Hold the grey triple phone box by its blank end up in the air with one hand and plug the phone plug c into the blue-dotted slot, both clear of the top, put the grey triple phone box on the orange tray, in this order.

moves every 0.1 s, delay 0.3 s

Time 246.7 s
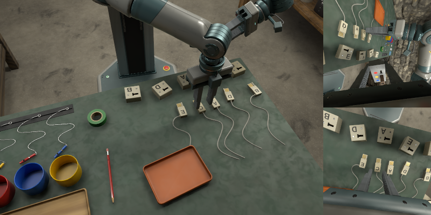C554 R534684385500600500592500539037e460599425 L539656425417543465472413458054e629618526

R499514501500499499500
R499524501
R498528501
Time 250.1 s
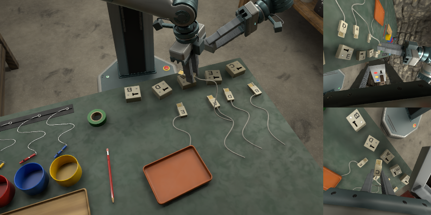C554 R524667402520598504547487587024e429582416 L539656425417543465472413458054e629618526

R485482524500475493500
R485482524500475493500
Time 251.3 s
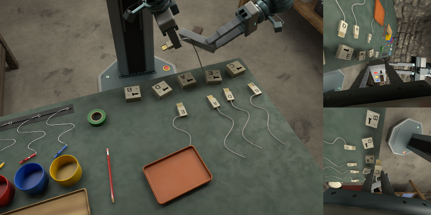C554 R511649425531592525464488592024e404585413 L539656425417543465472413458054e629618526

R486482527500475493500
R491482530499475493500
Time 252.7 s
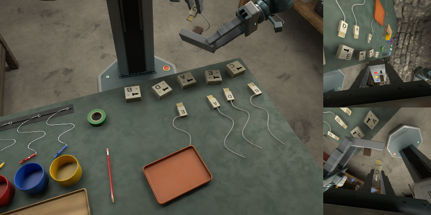C554 R532641456527587542416499555024e429589415 L539656425417543465472413458054e629618526

hold
hold
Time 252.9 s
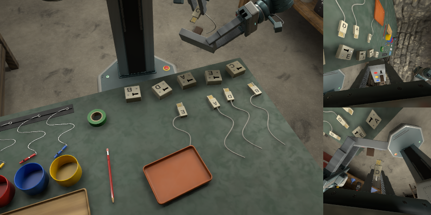C554 R533642455527587542417500555024e430589415 L539656425417543465472413458054e629618526

hold
hold
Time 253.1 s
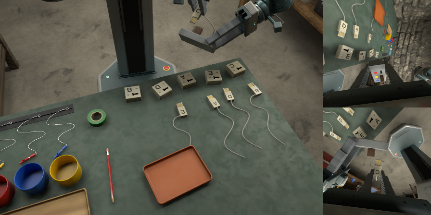C554 R533642455527587542417500555024e430589415 L539656425417543465472413458054e629618526

hold
hold
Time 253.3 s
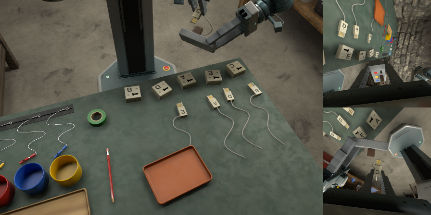C554 R533642455527587542417500555024e430589415 L539656425417543465472413458054e629618526

hold
hold
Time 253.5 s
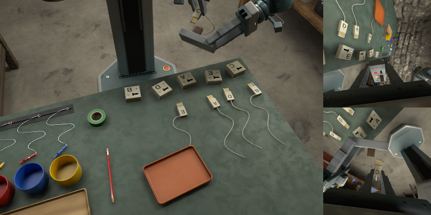C554 R533642455527587542417500555024e430589415 L539656425417543465472413458054e629618526

hold
hold
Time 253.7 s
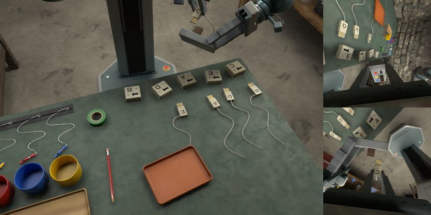C554 R533642455527587542417500555024e430589415 L539656425417543465472413458054e629618526

hold
hold
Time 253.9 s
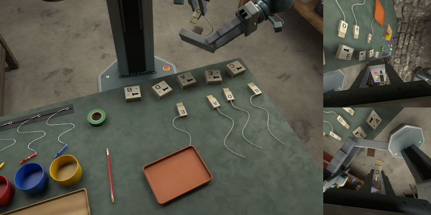C554 R533642455527587542417500555024e430589415 L539656425417543465472413458054e629618526

hold
hold
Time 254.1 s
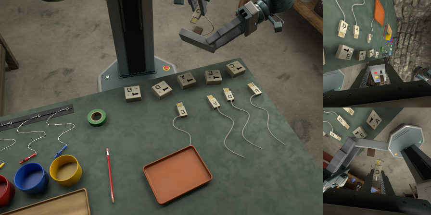C554 R533642455527587542417500555024e430589415 L539656425417543465472413458054e629618526

hold
hold
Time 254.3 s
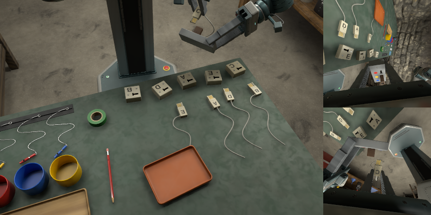C554 R533642455527587542417500555024e430589415 L539656425417543465472413458054e629618526

hold
R495503496
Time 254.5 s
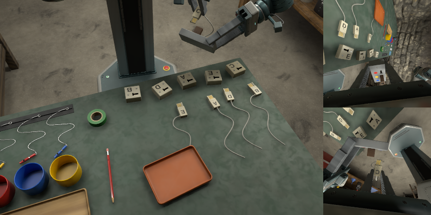C554 R533642455527587542417500555024e430589415 L539656425417543465472413458054e629618526

R491508491
R489511487
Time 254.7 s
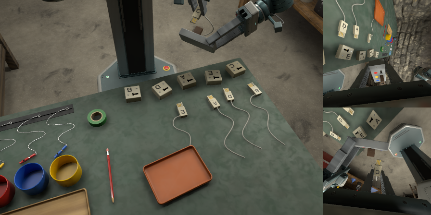C554 R533642455527587542417500555024e430589415 L539656425417543465472413458054e629618526

R488511486
R490508488
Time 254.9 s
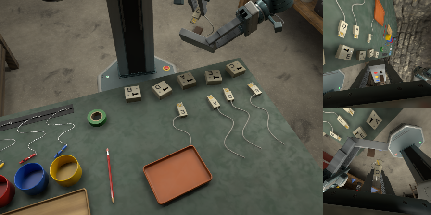C554 R532643454527587542417500555024e429590414 L539656425417543465472413458054e629618526

R492506491
R494504494
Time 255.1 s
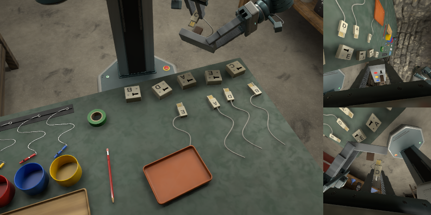C554 R530645452527587542417500555024e427592413 L539656425417543465472413458054e629618526

R495503495
R495503495
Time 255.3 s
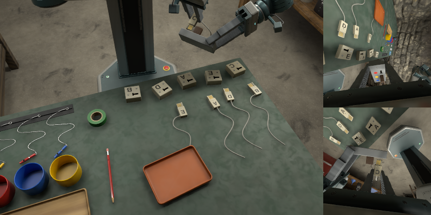C554 R529646450527587542417500555024e426593413 L539656425417543465472413458054e629618526

R495503495
R495503496
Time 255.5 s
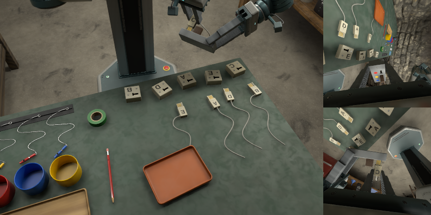C554 R528647449527587542417500555024e425593413 L539656425417543465472413458054e629618526

hold
hold
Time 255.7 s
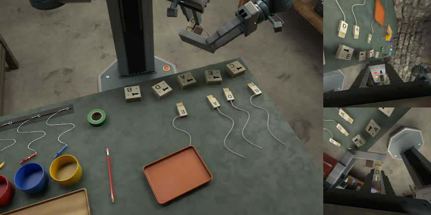C554 R528648448528586542417500555024e424594412 L539656425417544465472413458054e629618526

hold
hold
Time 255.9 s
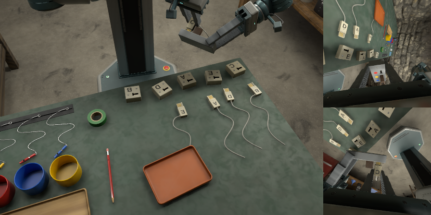C554 R527648447528586542417500555024e424594412 L539656425418544464472413458054e629618526

R498499500
R498499500500500500510
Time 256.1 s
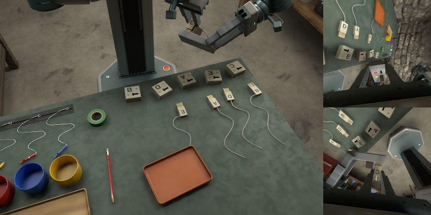C554 R527648447528586542417500555024e424595412 L539656425418544464472413458054e629618526

R498499501500500500509
R498497501 L499498501
R495487496
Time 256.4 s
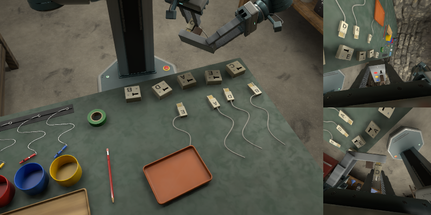C554 R527648447528587542417500555034e424595412 L539656425417544464472413458054e629618526

R488479489
R477483484
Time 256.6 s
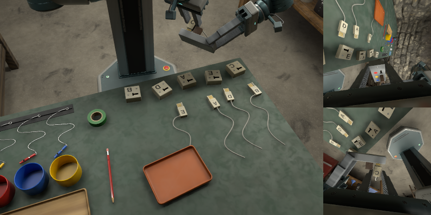C554 R527648447528586542417500555033e424595412 L539656425417543465472413458054e629618526

R469494483498497499520
R474501488494482492500
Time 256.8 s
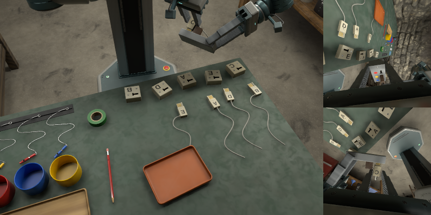C554 R526645446528586542417500555033e423593412 L539656425417543465472413458054e629618526

R484502493489465483534
R494501499484449476500e500524497
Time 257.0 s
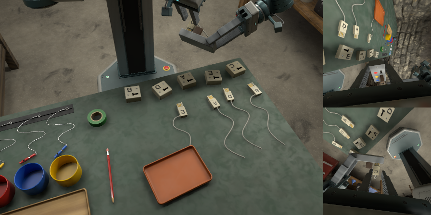C554 R522644443528587542416500555041e418593412 L539656425417543465472413458054e629618526

R498500501481441472523e506524498
R499499501480437470500 Le500498498
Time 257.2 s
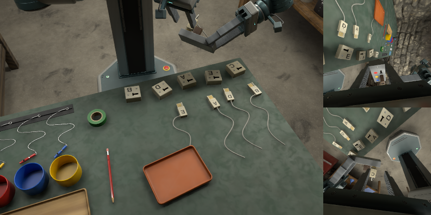C554 R518644441528587542410509542075e415596411 L539656425417543465472413458054e629618526

R498499501480436470500
R498499500480437470500
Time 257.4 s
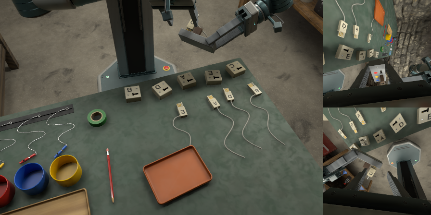C554 R518644441528587542404526510099e416599411 L539656425417543465472413458054e629618526

R499500501482443473500
R501504504487459480500
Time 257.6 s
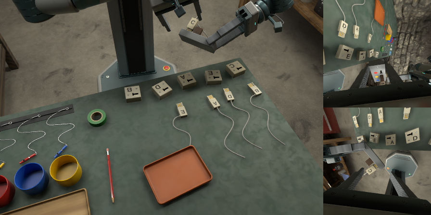C554 R518644441527587542413540473098e416603410 L539656425417543465472413458054e629618526

R503509507
R504516509
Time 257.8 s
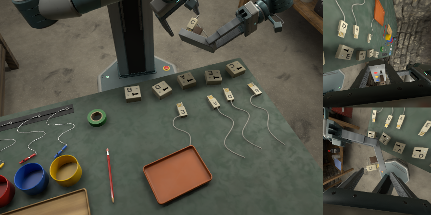C554 R518644441527587542434548442098e417608410 L539656425417543465472413458054e629618526

R504518510
R504517509
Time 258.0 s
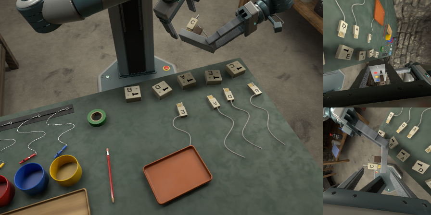C554 R519646442527587542450550429098e418611410 L539656425417543465472413458054e629618526

R503512507500500500460
R500508503500500500460
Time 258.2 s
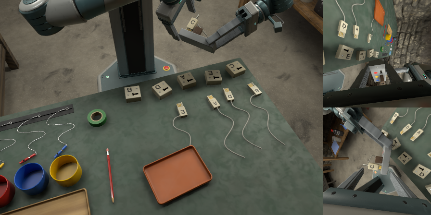C554 R520649443527587542452550428098e419613410 L539656425417543465472413458054e629617526

R498505500500500500460
R497503499500500500460
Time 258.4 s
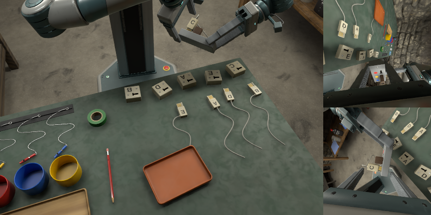C554 R520651444527587542452550428093e420614411 L539656425417543465472413458054e629617526

R498502500500500500460
R498501500500500501460
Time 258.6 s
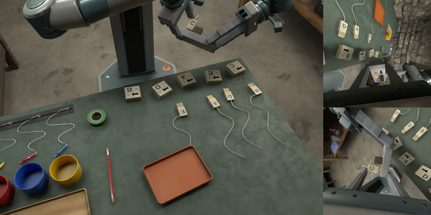C554 R520652444527587542452550428064e420615410 L539656425416543466472413459055e629618526

R499500501500501501460
hold
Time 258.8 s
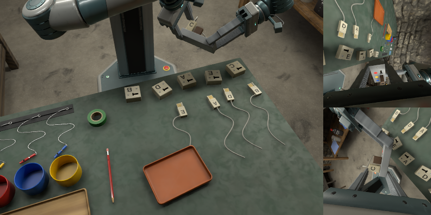C554 R520652444528586542453550428064e419615410 L539656425417543466472413459054e629618526

hold
hold
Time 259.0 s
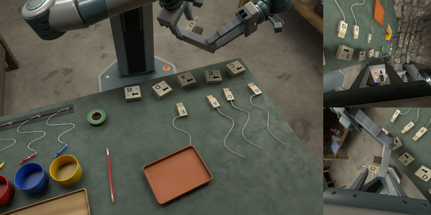C554 R520652444528586542453550428064e419615410 L539656425417543466472413459054e629618526

hold
hold
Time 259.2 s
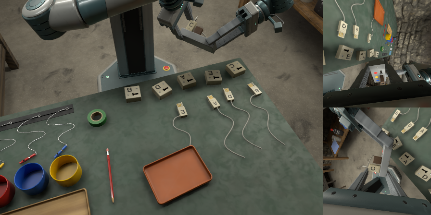C554 R520652444528586542453550428064e419615410 L539656425417543466472413459054e629618526

hold
hold
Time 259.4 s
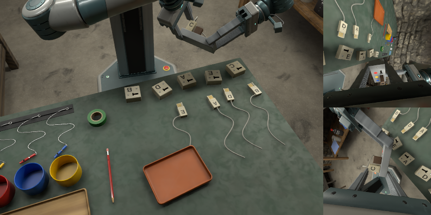C554 R520652444528586542453550428064e419615410 L539656425417543466472413459054e629618526

hold
hold
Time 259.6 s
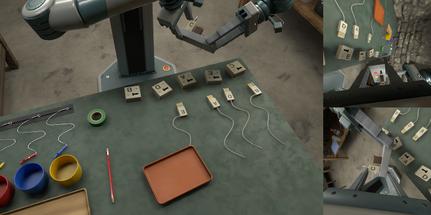C554 R520652444528586542453550428064e419615410 L539656425417543466472413459054e629618526

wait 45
R498500500500500501516
R498498499
R496493497
R495487495
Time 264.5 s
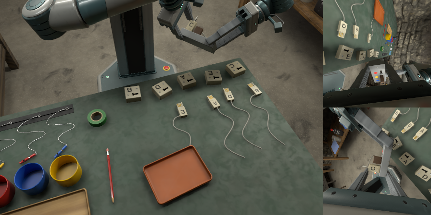C554 R520652444528586542453550428064e419615410 L539656425417543466472413459054e629618526

R492474491
R490462487e495474499 L499499500e500501498
